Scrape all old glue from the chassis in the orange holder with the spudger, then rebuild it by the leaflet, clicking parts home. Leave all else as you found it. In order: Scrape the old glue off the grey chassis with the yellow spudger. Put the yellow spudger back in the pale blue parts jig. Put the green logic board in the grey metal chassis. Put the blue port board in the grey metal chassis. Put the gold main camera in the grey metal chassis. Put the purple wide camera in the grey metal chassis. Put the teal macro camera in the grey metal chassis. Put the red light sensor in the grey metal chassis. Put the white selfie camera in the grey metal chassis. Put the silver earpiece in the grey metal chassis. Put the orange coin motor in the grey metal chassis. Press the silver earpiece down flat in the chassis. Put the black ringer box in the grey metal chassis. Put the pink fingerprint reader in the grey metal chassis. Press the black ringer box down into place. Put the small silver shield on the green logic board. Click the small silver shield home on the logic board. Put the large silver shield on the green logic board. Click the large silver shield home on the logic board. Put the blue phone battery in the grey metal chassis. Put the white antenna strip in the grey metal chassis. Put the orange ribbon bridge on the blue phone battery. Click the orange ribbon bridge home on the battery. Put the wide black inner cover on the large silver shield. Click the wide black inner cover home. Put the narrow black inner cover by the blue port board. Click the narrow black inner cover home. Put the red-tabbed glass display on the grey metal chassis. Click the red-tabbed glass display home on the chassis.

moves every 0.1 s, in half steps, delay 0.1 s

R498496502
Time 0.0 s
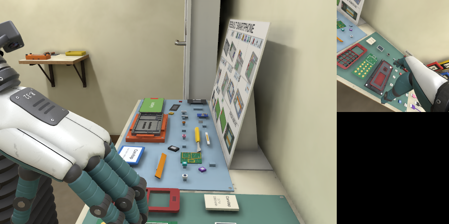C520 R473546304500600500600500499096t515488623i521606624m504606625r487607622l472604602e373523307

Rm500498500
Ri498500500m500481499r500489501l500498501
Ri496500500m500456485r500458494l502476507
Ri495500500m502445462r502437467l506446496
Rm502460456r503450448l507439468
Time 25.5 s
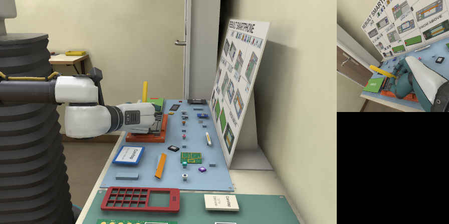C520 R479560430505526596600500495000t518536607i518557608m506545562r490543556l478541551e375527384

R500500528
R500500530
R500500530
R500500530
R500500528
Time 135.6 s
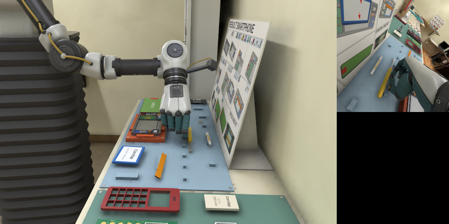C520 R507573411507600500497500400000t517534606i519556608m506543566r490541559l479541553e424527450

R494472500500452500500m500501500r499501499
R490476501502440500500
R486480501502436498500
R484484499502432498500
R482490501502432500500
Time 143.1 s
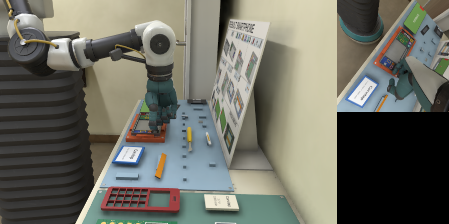C520 R487567405497590457506543590005t518532606i518562608m506543574r490540566l479539560e414518417

R502496526550500495500
R501496522536500498500
R501496518522500499500
hold
hold
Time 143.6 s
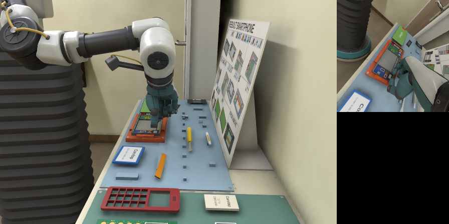C520 R488567412499599488507512599005t518532606i518562608m506543574r490540566l479539560e414514413

hold
hold
hold
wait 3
R500480506
R509466513502500498500t500497500i500503500
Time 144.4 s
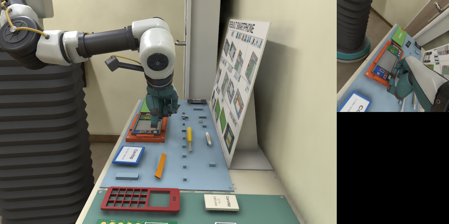C520 R488566412499599489507511599005t518532606i518562608m506543574r490540566l479539560e414513412

R536468534503500492500
R562480560505498486500t500497500
R579490577505496480500
R585494583506496476500
R585496581506498476500
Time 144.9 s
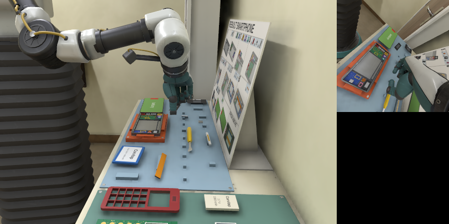C520 R505562427513599494506506600010t518529606i518565608m506543574r490540566l479539560e424516424

R581500577507498478500
R562518560507498482500
R541534540505498486500
R517538519
R502530506
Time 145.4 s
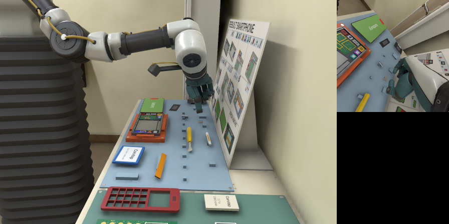C520 R521568441527596499505500600010t518529606i518565608m506543574r490540566l479539560e433515436

R496516502
hold
hold
hold
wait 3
R498506500498496506500
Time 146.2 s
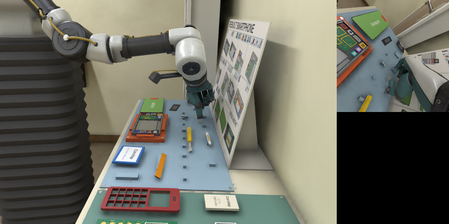C520 R521571441527596499505500600010t518529606i518565608m506543574r490540566l479539560e433515437

R498514500499494512500
R500516502501496510500
R498514504
R496510502
R496506500t500505500i500495500
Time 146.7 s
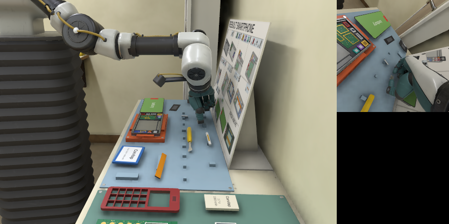C520 R521575441521598500502500600010t518529606i518565608m506543574r490540566l479539560e440511440

hold
hold
R500500500t500502500i501495500
Ri501495500
Rt500498499i500498499
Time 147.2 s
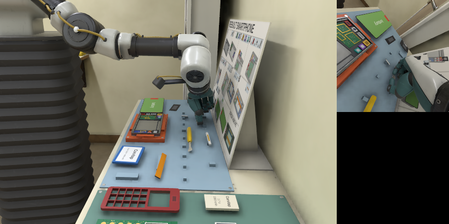C520 R520576441521598500501500600004t518533607i518560608m506543574r490540566l479539560e440510440

Rt500502498i500498498m500500498r500501498l500500498
Rm500500497r500500497l500500497
Rt500505498i500497499m500500497r500500497
Rm500500497r500500497l501500497
R498500502t501503498m500500497r500500497
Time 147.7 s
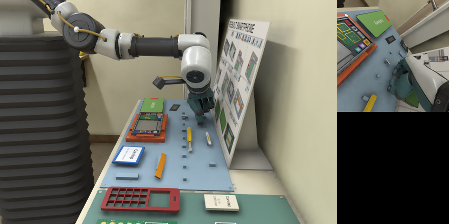C520 R520576441521598500501500600004t517533606i518559607m506543571r490540563l479539557e440510440

Rm500500497r500500497l501501498
hold
Rm500501498r500501498l500501498
hold
hold
R498482504m500500499r500501499
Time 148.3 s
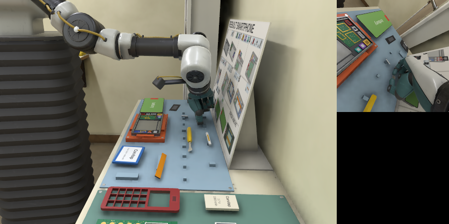C520 R520576441521598500501500600004t517533606i518559608m506544566r490541559l479540553e440510440

R496464502
R478454501
R454456503500502500500t500502499i501497499m500500501r499501500
R432464504r499500501l500500501
R412478506500502500500m500500502
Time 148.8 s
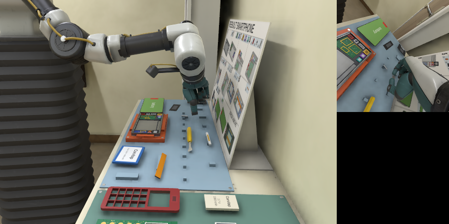C520 R512567441522598499503500600004t518533606i518560608m506544566r490541559l479540553e427519433

R398494508500502500500r500500501
R386498509i500496498
R384498509502502500500t500503499i500495498m500500499
R396500509r500501499l500500499
R414506507m500500498
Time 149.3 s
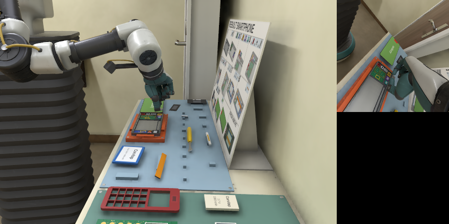C520 R487566443522598498504501600004t518533607i518559608m506544567r490541560l478540554e402523418

R448512505t500504498
R476518504t500503498i501496498
R494512502i501497498m500500501l501500501
Rr500499501
R500498502m500500502
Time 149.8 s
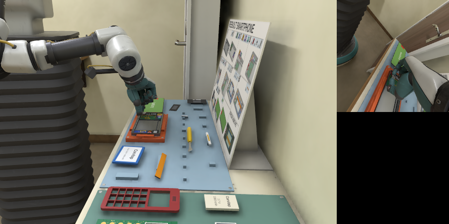C520 R477570443522598499504500600004t518533607i519559608m506544566r490542559l479540554e390520410

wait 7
R500498502
hold
hold
R502500502498496504500
R504502502498494506500
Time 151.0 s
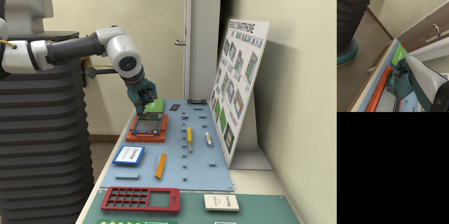C520 R477570443521598499503500600004t518533606i519559608m506544568r490541560l479540554e391520411

R504504502500494506500
R500504502500494504500
R500500502
hold
hold
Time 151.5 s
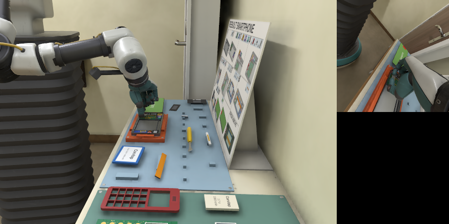C520 R477571443518598500499500600004t518533607i519559608m506544568r490541560l479540554e393522413

Rt500502499r500500501
Rt500501500i500499500r500500501
Rt500499500i500501500r500500499
Rt500496501i500504500r500500499
Rt500496500
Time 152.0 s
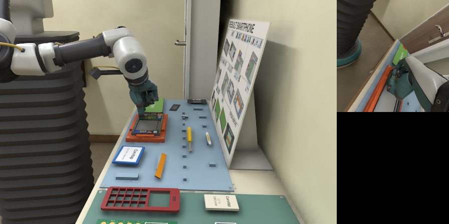C520 R477571443518598500499500600005t518532607i519560608m506544568r490541560l479540554e393522413

Rt500499500i500504500m500500503r500500502l500500502
Ri499502499m500500504r500499504l500499503
Ri499501500r500499503
Rr500500502
Rt499500500m500500502r500500502l500500502
hold
R500496500498500502500
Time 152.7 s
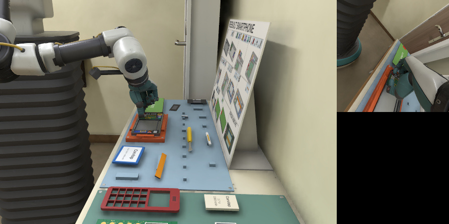C520 R477571443518598500499500600009t518530607i518564608m506544572r490541564l478539557e393522413

R505494492491500511500
R511490483481502519500r500500501
R513490481477502523500m500500501
R511494483477502523500l501500501
R507500490485502515500
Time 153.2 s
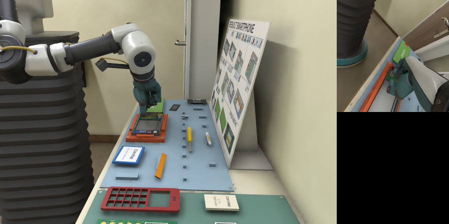C520 R479570439504599487499513599009t517530607i518564608m506544573r490540565l478539559e403525422

R502504498
R498502500498500500500
hold
R496500502
R496500502
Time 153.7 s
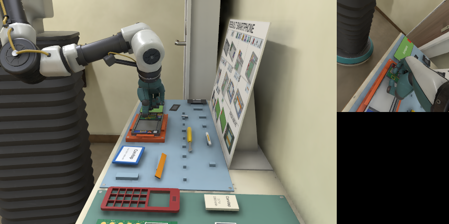C520 R479571438500598482499518598009t517530607i518564608m506544574r490540566l479539559e405526424

R496500500
hold
hold
hold
R498492500
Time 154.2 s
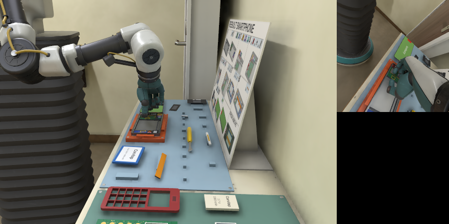C520 R479571438500598482499518598009t517530607i518564608m506544574r490540566l479539560e404526423

R498486502
R499486512
R499488520
R499492518
hold
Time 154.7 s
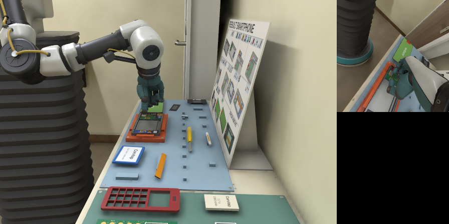C520 R479568440500598482499518598009t517530607i518564608m506544574r490540566l479539560e405527424

hold
hold
hold
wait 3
R498494494
R497494486
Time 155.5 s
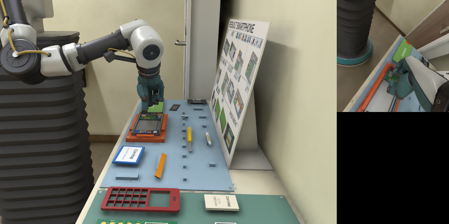C520 R479568440500598482499518598009t517530607i518564608m506544574r490540566l479539560e405526424

R497502486
R498512494
R498510500
R500504502
R500506502
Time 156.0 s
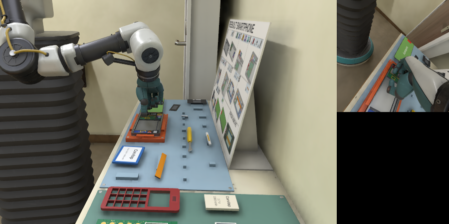C520 R479570438500598482499518598009t517530607i518564608m506544574r490540566l479539560e404526423

R498512502
R498516500
R498518498
R498518498
R498518496i499503504
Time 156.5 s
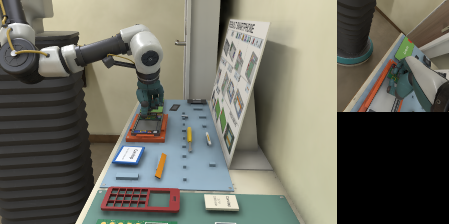C520 R479572439500599483499517599007t517530607i518561605m506544574r490540566l479539560e404526424

Ri499504505
Ri498505506
Ri498506506
Ri498507507
hold
Ri498508508
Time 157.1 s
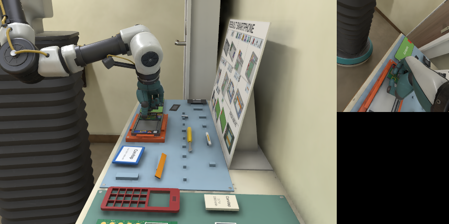C520 R479572439501599484499516599007t517530607i518561605m506544574r490540566l479539560e404526424

R498516496i498509508
R498502496
R498486496496506498500t500497499i497514507
R500468498497526492500i497513505
R502456504501546484500t500497500i498510502
